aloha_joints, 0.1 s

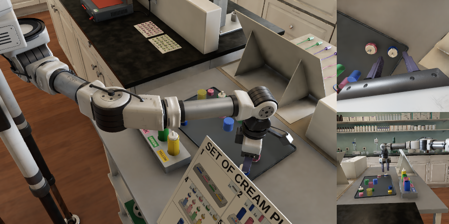R joints 75 91 -94 56 -86 88 -155, 694 -489 929, -1 1 -100, -70 -71 0, 54. Torso joints 678. Base. Camera 226 -892 1654, 34 66 -67, 87 -49 -3
[1.309, 1.593, -1.632, 0.972, -1.509, 1.541, -2.699, 0.49, 0.678, 0.000, 0.000, 0.000]

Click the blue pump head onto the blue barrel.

[1.309, 1.564, -1.648, 0.974, -1.524, 1.512, -2.697, 0.49, 0.678, 0.000, 0.000, 0.000]
